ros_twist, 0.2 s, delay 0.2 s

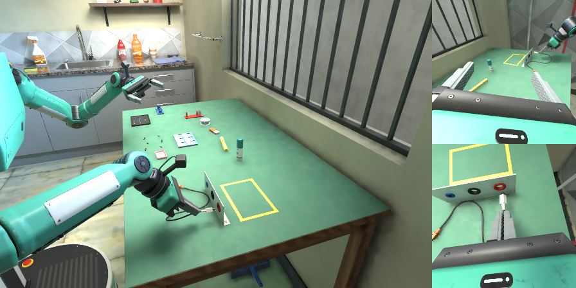R 585 -426 875, 65 -4 -76, -7 -100 0, 3. L 595 103 1057, 46 -88 -9, -86 -41 -31, 110. Camera 436 -933 1338, 35 82 -45, 92 -40 -2

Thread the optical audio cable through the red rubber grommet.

right_twist: {linear: {x: 0.029, y: 0.014, z: -0.005}, angular: {x: -0.02, y: -0.04, z: 0.05}}
right_gripper: {position: 0.000}
left_twist: {linear: {x: 0.000, y: 0.000, z: 0.000}, angular: {x: 0.00, y: 0.00, z: 0.00}}
left_gripper: {position: 0.110}
